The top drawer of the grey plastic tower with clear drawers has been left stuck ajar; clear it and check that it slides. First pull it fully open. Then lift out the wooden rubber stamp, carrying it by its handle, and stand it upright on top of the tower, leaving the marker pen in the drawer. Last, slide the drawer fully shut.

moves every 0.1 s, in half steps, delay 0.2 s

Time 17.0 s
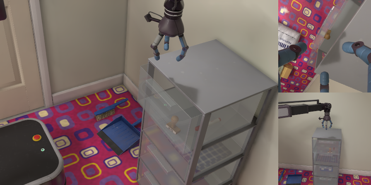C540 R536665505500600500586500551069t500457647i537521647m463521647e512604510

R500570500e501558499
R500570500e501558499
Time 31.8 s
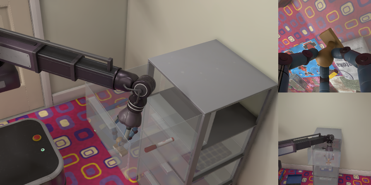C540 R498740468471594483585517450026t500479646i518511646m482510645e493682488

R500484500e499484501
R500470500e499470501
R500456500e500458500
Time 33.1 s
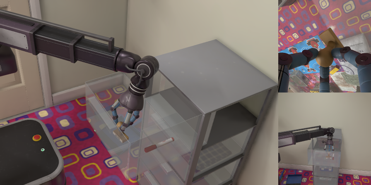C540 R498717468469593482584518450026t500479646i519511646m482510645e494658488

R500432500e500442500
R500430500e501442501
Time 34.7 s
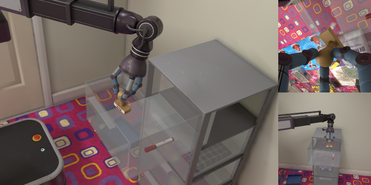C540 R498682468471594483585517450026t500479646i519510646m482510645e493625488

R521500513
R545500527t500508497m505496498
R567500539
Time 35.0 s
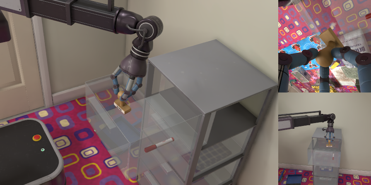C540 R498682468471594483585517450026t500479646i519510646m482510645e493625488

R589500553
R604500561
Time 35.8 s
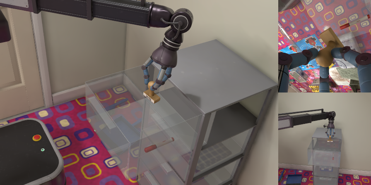C540 R526682485470594482585517450026t500479646i519510646m482510645e520625501

R613500567
R614500568
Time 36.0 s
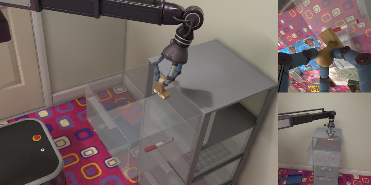C540 R536682490470594482585517450026t500479646i519510646m482510645e530625506

R614500565
R613500567
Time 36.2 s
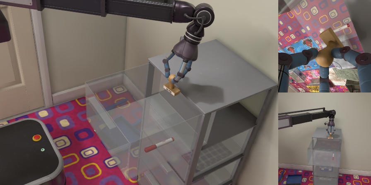C540 R546682496470594482585517450026t500479646i519510646m482510645e539625511

R604500561
R592500556
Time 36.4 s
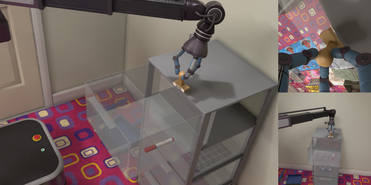C540 R555682502470594482585517450026t500479646i519510646m482510645e549625516

R568500540
R546500528
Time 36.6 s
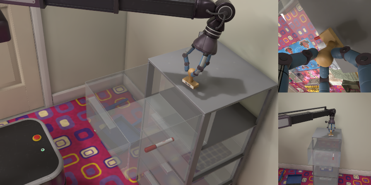C540 R567682509470594482585517450026t500479646i519510646m482510645e562625523

R524500513
R511500506
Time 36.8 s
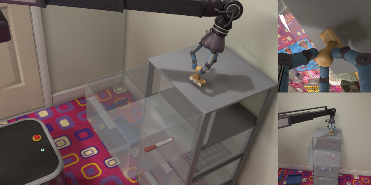C540 R572682512470594482585517450026t500479646i519510646m482510645e567625525

hold
hold
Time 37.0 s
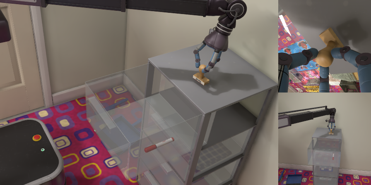C540 R574682513470594483585517450026t500479646i519510646m482510645e568625526

hold
hold
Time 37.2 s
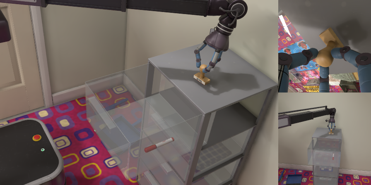C540 R575682513471594483585517450026t500479646i519510646m482510645e568625526

R500508500e500508500
R500518500e500520500
R500526500e500526500
R500522500e500522500
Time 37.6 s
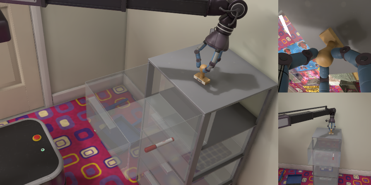C540 R575683513471594483585517450026t500479646i519510646m482510645e568625526

Rt500509496i492493496
hold
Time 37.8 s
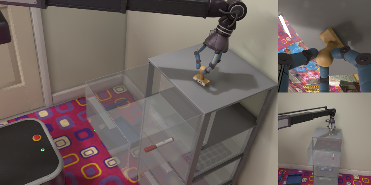C540 R575685513471594483585517450026t500479646i519510646m482510645e568627526

hold
Rt500508496i493493496m504497498
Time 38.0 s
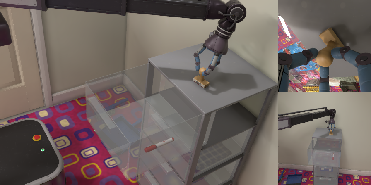C540 R575686513471594483585517450026t500479646i519510646m482510645e568628526

Rt500503498i497497498m502499499
Rt500499500i501500500m499500500
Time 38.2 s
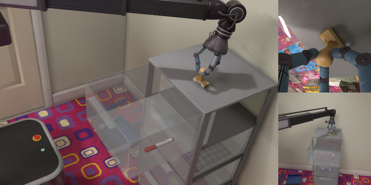C540 R575686513471594483585517450026t500479646i519511646m482510645e568628526

Ri501500500m499500500
Rt500498500i501501500m498501500
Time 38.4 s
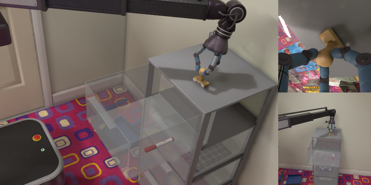C540 R575686513471594483585517450027t500479645i519511646m482510645e568628526

Rt500498500i502501500m498501500
Rt500496500i503502500m497502500
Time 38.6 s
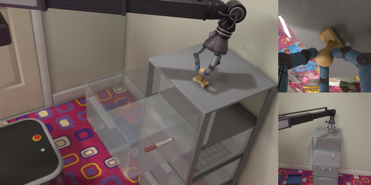C540 R575686513471594483585517450029t500478646i520511646m481510646e568628526

Rt500490501i508505501m491505501
Rt500487501i511506501m489507501
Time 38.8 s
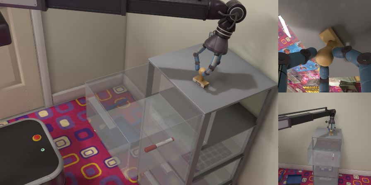C540 R575686513471594483585517450033t500475646i522512646m479511646e568628526

Rm490506501
Ri505503500
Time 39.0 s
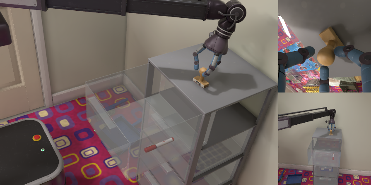C540 R575686513471594483585517450043t500470646i526515646m475514646e568628526

hold
Rm499501500
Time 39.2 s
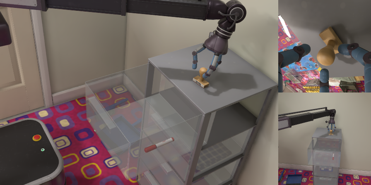C540 R575686513471594483585517450057t500463647i532518647m468518647e568628526

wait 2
R493500504t500496500i503502500m497502500
R480500511t500491500i508505500m492505500
R461500523t500486500i512507500m488507500
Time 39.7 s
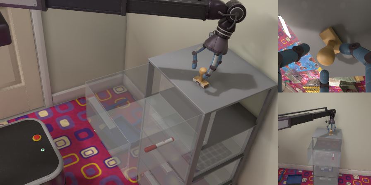C540 R575686513471594483585517450059t500462647i533519647m467519647e568628526

R440500535t500484500i515509500m485509500
R411500540501494499500t500483500i516509500m484509500
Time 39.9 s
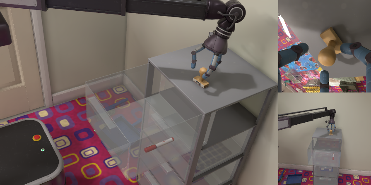C540 R574686514471594483585517450066t500458647i535520647m464520647e567628526

R386502537503486497500t500484500i515509500m485509500
R370504511507476496500
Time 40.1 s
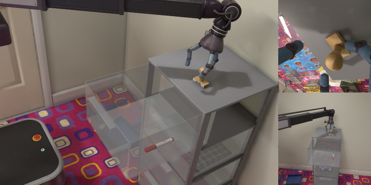C540 R568686517471594483585517450092t500445647i546527647m453527647e559628530

R366506478510470496500
R371506446511466495500
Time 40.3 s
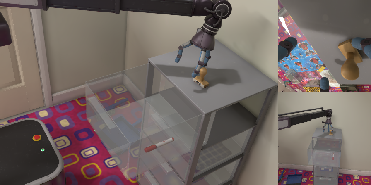C540 R561687520472594482586517452109t500437647i554531647m446531647e553628532

R376508430511464495500
R379506425513462493500
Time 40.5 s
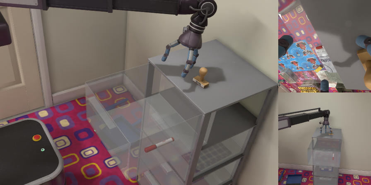C540 R549687519475595482590517460119t500433647i558534647m442534647e540628531

R379506422511462495500
R379504419510462493500
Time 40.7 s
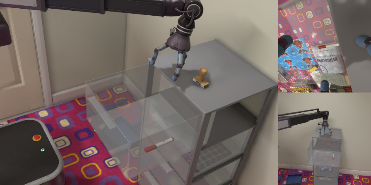C540 R536688512479596483595516473119t500432647i559534647m441534647e522629523

R381506418510464493500
R379504419510464493500
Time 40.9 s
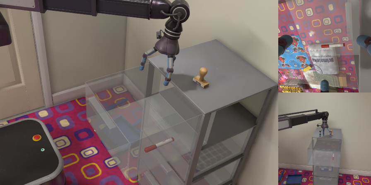C540 R529688507482597485597516482120t500432647i559534647m441534647e516628520

R381504418511464495500
R380504420511462495500
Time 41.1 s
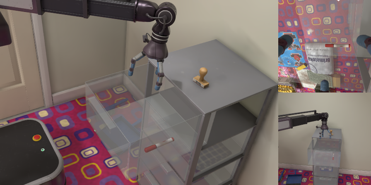C540 R516689498486598486599513495120t500432647i559534647m441534647e498628510

R380504420511462495500
R380504420510464493500
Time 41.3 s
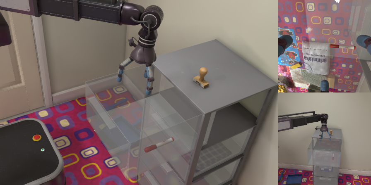C540 R509689493489599488599512504120t500432647i559534647m441534647e492628507

R379504419510464493500
R381502418510464493500
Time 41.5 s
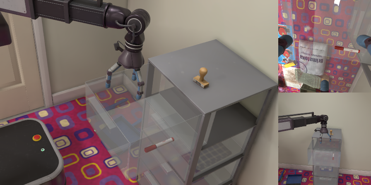C540 R496689485492599491598509518120t500432647i559534647m441534647e475628497

R382502419510464493500
R390500425509466495500
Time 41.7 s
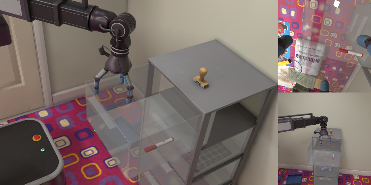C540 R486690478495600493596506528120t500432647i559534647m441534647e464628490

R403500435507470496500
R426500451506476497500
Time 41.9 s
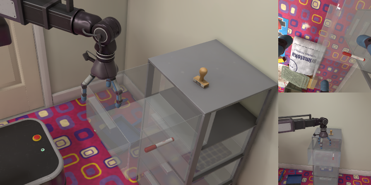C540 R477690471498600496592503538120t500432647i559534647m441534647e454628484

R450500468504484499500
R474500484
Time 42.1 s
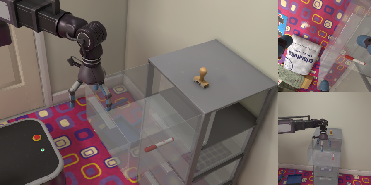C540 R470690467499600498589501545120t500432647i559534647m441534647e450628481

hold
hold
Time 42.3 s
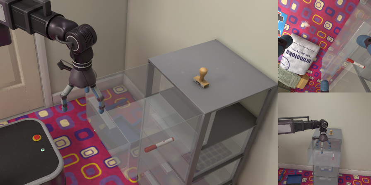C540 R465690463500600500587500550120t500432647i559534647m441534647e445628478

hold
hold
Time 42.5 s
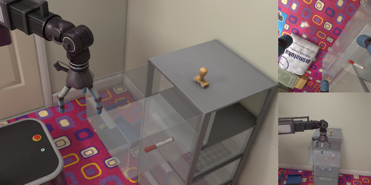C540 R464690463500600500586500551120t500432647i559534647m441534647e443628477

R500508500e500508500
R500524500e500524500
R500544500e500542500
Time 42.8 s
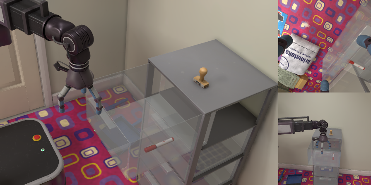C540 R464690463500600500586500551120t500432647i559534647m441534647e444629477

R500562500e500554500
R500570500e500558500
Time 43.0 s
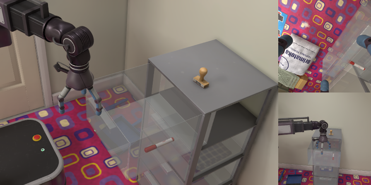C540 R464692463500600500586500551120t500432647i559534647m441534647e444630477

R500570500e500558500
R500570500e500558500
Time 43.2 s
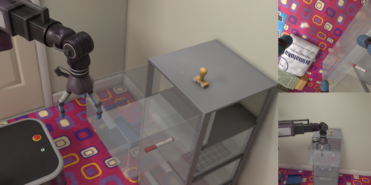C540 R464698463500600500586500551120t500432647i559534647m441534647e444637477

R500566500e500558500
R500554500e500554500
